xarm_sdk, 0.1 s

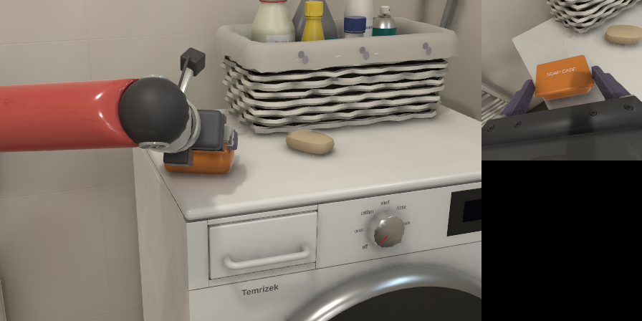R 371 8 50, 40 81 -44, 90 -44 0, 97. Camera 162 -865 345, 28 90 -34, 95 -30 -1
arm.set_servo_cartesian([371.1, 7.8, 50.1, 179.5, -63.9, 64.4])
arm.set_gripper_position(747)

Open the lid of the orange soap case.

arm.set_servo_cartesian([370.9, 7.7, 50.6, 180.1, -62.8, 63.9])
arm.set_gripper_position(672)
